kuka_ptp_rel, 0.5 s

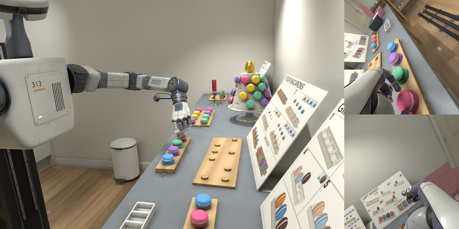R joints -7 47 76 129 -87 85 -111, 350 -447 346, 61 73 -31, 77 -63 7, 96, tips 15 -12 123, 21 106 124, 4 106 125, -13 107 122, -28 104 102. L joints 63 71 -68 105 107 -59 -63, 498 277 37, 18 1 -98, -9 100 -1, 24, tips 17 -20 107, 17 -72 109, 6 -45 63, -10 -43 56, -22 -41 51. Torso joints 598. Base. Camera 725 -673 377, -26 94 -24, 97 25 -7

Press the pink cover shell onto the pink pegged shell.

R: PTP_REL {A1 0.00, A2 -0.03, A3 0.06, A4 0.01, A5 0.03, A6 0.03, A7 -0.02}
L: PTP_REL {A1 2.03, A2 1.40, A3 1.42, A4 2.31, A5 -0.58, A6 -1.38, A7 3.42}
L: GRIP(31.5)
L: SET_thumb({thumb_x -1.1, thumb_y 4.6, thumb_z 1.0})
L: SET_index({index_x -1.5, index_y -6.3, index_z -0.1})
L: SET_middle({middle_x 0.0, middle_y 0.5, middle_z 8.2})
L: SET_ring({ring_x 0.1, ring_y 1.9, ring_z 6.8})
L: SET_little({little_x 0.2, little_y 1.7, little_z 5.2})
